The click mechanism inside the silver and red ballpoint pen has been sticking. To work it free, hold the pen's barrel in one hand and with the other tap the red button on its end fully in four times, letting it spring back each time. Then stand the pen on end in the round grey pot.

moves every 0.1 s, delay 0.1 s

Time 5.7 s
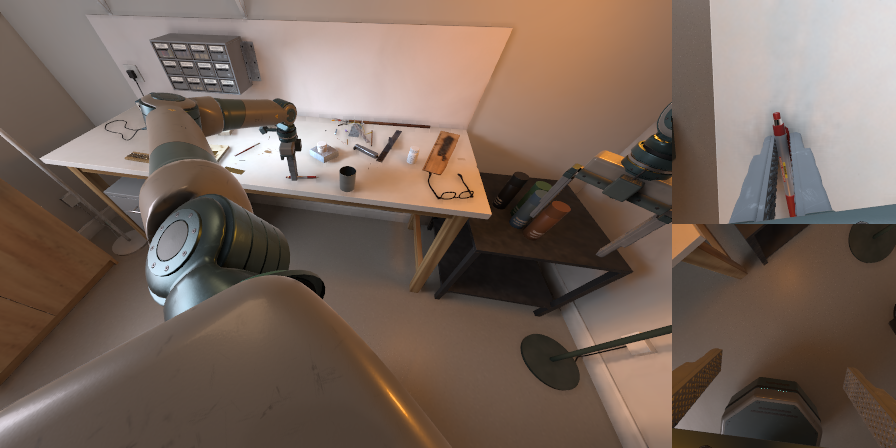C550 R634603329500600500556500417128e625544244 L458648438500600500501500600014e412556370

L500486498
L501473496500502501500
L505458492499511503500
L510449487499522506500
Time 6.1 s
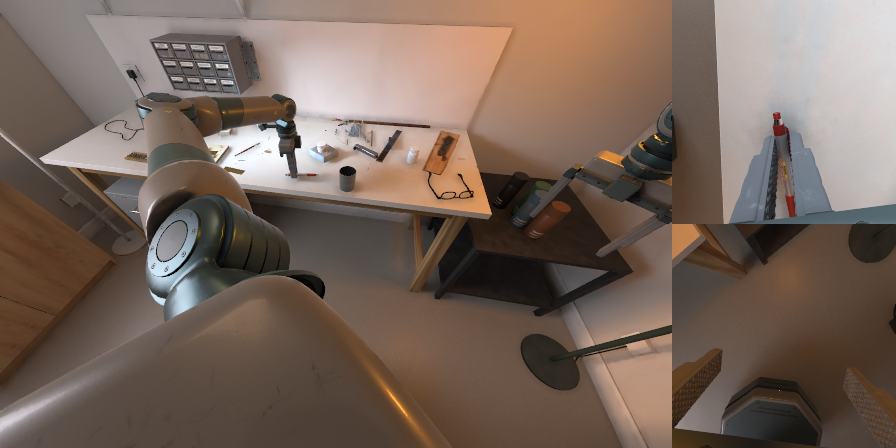C550 R634603329500600500556500417128e625544244 L458643437500600500502500600014e411557369

L512451484499532509500
L513459484499538511500
L514467484500540511500
L515472484501540511500
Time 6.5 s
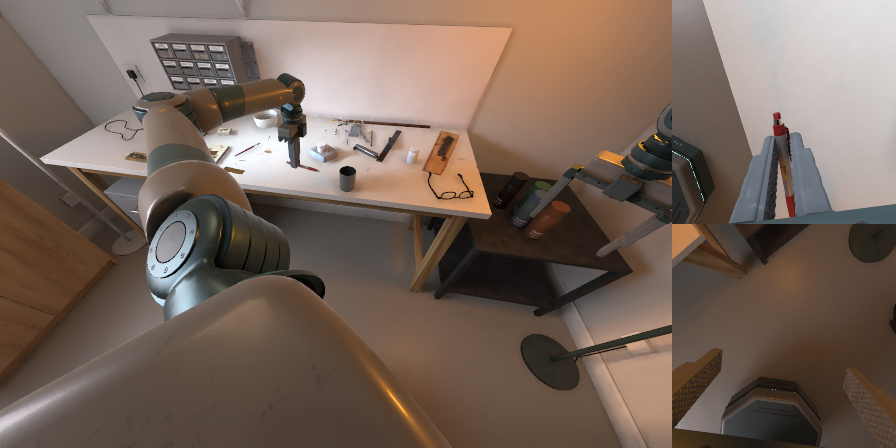C550 R634603329500600500556500417128e625544244 L462628433491600501537503593014e411555369

L517475482503540511500
L518477481504540511500
L521478481505541510500
R497498499501500500495 L523479481505540509500
